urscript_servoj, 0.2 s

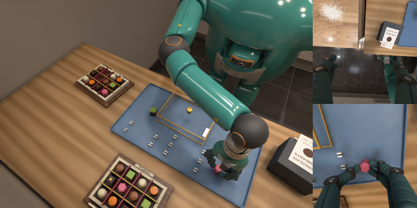R joints 115 18 -71 59 85 -91 -19, 561 87 38, 0 0 -100, 10 99 0, 18, tips 0 -19 146, 12 17 147, -12 15 147. L joints 115 119 -54 110 -61 115 -62, 341 440 295, 0 0 -100, 0 -100 0, 126, tips 0 75 145, 12 -74 147, -12 -74 147. Torso joints 365. Base. Camera 816 25 614, -51 -32 -80, -52 85 -1
servoj([2.0144, 0.3176, -1.2441, 1.0275, 1.4832, -1.5939, -0.3341]) # right
rq_move(219) # right
set_thumb([0.000, -0.019, 0.146]) # right
set_index([0.012, 0.017, 0.147]) # right
set_middle([-0.012, 0.015, 0.147]) # right
servoj([2.0002, 2.0709, -0.9347, 1.9205, -1.0593, 2.0100, -1.0791]) # left
rq_move(0) # left
set_thumb([0.000, 0.075, 0.145]) # left
set_index([0.012, -0.074, 0.147]) # left
set_middle([-0.012, -0.074, 0.147]) # left
set_torso([0.365])
set_base([0.000, 0.000, 0.0000])

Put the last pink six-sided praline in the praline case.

rq_move(251) # right
set_thumb([0.000, -0.012, 0.143]) # right
set_index([0.012, 0.013, 0.145]) # right
set_middle([-0.012, 0.012, 0.145]) # right
set_base([0.000, 0.000, -0.0001])
